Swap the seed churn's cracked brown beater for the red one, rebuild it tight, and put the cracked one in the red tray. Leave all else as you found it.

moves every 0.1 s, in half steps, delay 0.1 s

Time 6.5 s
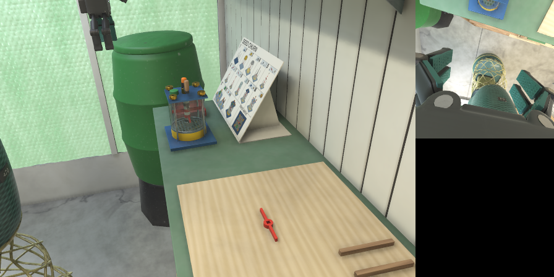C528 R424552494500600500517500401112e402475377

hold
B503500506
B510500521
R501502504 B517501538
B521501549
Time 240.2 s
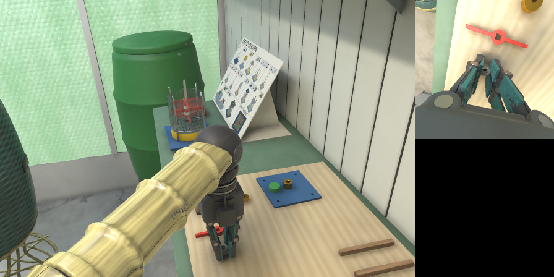C528 R501631375500600500597500523015e434575274

R493418530
R488424561e537468534
R483442588e553464552
R482454605e562458566
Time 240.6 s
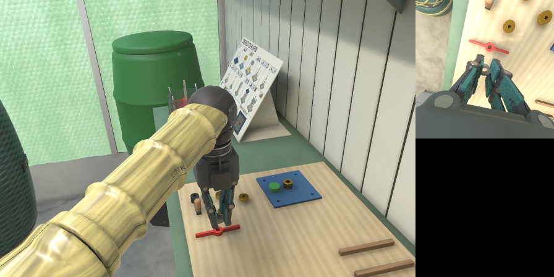C528 R499616384500600500597499523015e438570278

R479456610e561458570
R478456611
R479458610
R479458610e552456582
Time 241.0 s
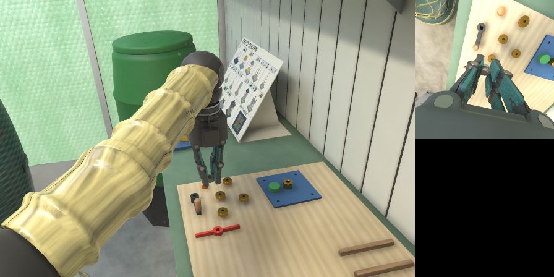C528 R495606407500600500597500523015e451560292

R479458610e549460585
R479458610e546460588
R479458610e541456592
R479456610e535456594
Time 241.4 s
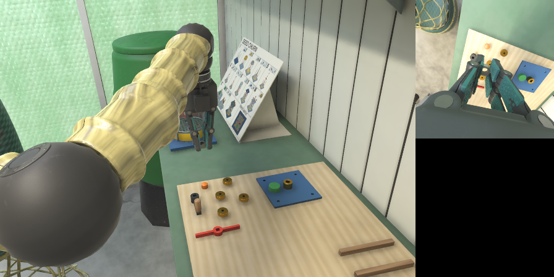C528 R491597431500600500597500523015e462550311

R477458609e532458597
R479458608e528462598
R479458608e523462600
R479458610e517462602
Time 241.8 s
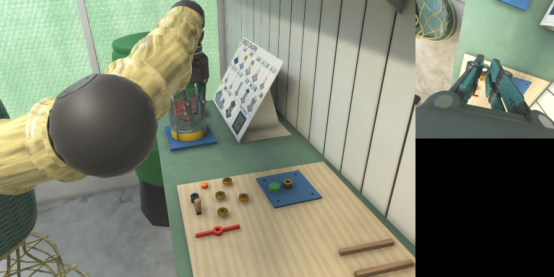C528 R487588454500600500597500523015e470541332

R479458610e513464603
R478464611e509468604
R478470611e505472606
R479478614e504478608
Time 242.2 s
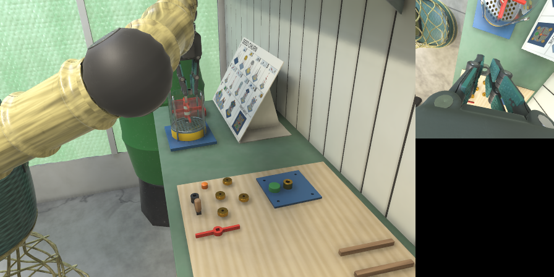C528 R482580478500600499597500523015e473533355

R479486614e501484611
R478494613e498490608
R480500606e493494601
R485506583e495500580
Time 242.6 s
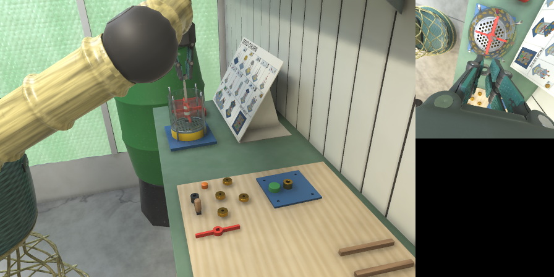C528 R478577502500600499597500523015e473529380

R489514556
R497516528
R499516509
hold
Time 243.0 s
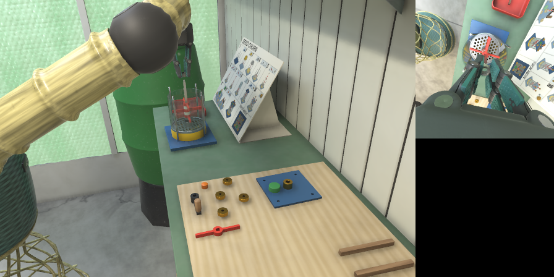C528 R476580513500600500597500523015e472529393

hold
hold
R500500500
hold
R502500499
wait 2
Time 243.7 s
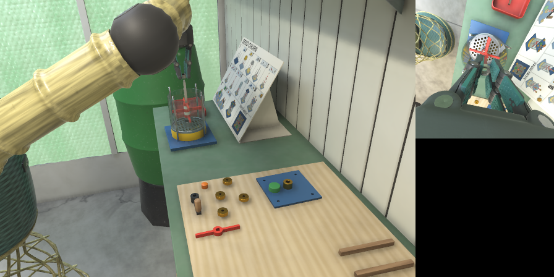C528 R476581513500600500597500523015e473530392

hold
R498502501
R498506501
R500508500
R500508500
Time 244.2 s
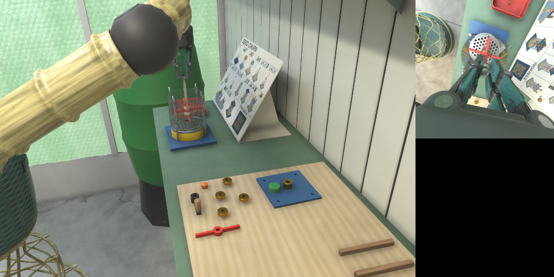C528 R476582513500600500597500523015e473530392

R500508500
R500510500
R500510500
R498510501
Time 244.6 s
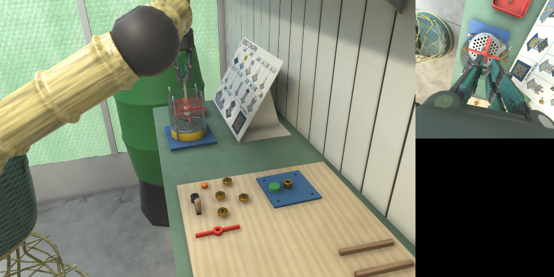C528 R476584513500600500597500523015e473531392

R498508501
R500508500
R500508500
Re504510501
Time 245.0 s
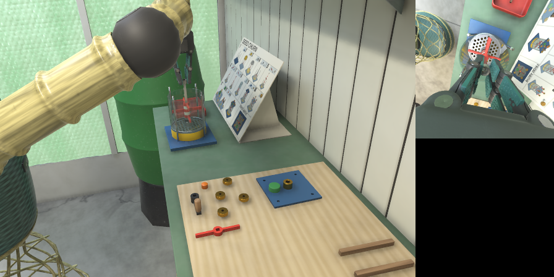C528 R476586513500600500597500523015e473531392

hold
hold
hold
hold
R500516500
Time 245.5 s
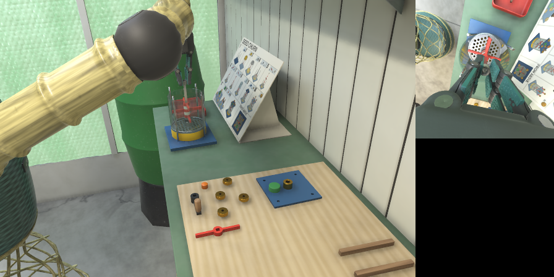C528 R476586513500600500597500523015e474533392

R500534500
R500552500
R500558500e513530500
R500552500
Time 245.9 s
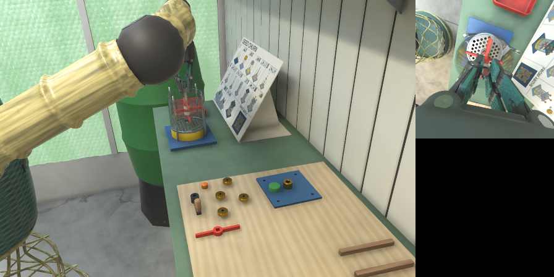C528 R476594513500600500597500523015e475535392

R500542500
R498528501
R498516501
hold
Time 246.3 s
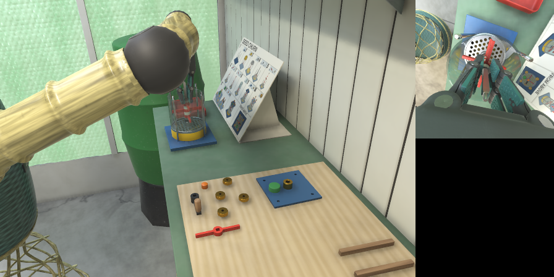C528 R476603513500600500597500523015e477539392

hold
R500500500
R500500500500500500520
hold
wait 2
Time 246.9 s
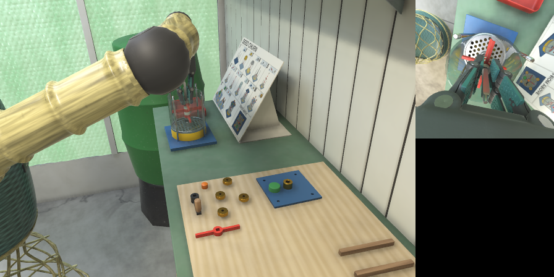C528 R476603513500600500597500523015e477539392

hold
hold
R500496500
R500482500
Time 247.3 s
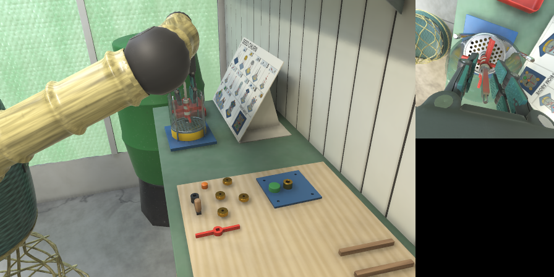C528 R476603513500600500597500523035e477539392

R498460501e496488499
R498430501e490476501
R500410500e484462501
R499412496e483462499
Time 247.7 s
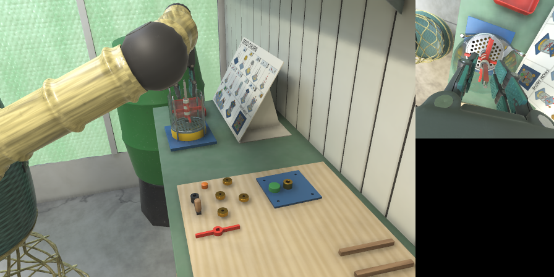C528 R476595513500600500597500523035e475536392

R501430489e487470494
R506460466500510500500e494480468
R513482437500522500500e499486439
R517496410501530502500e501492413
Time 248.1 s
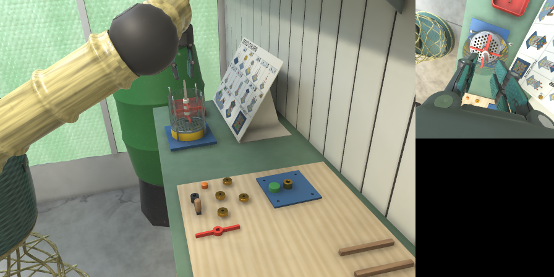C528 R477580510500600500598499520035e473529389

R520500394501534502500e500496397
R520508388498536501500e496500392
R520516388498538501500e494504392
R521524392498538501500e491510396
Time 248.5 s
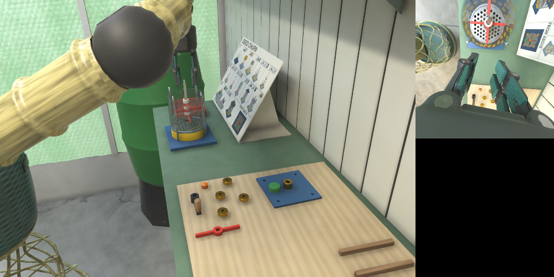C528 R480580488500600501600500496035e472528368

R519532393498538501500e488514399
R518540395499538503500e486520399
R519544397499538503500e484524402
R520544396498536501500e481526403
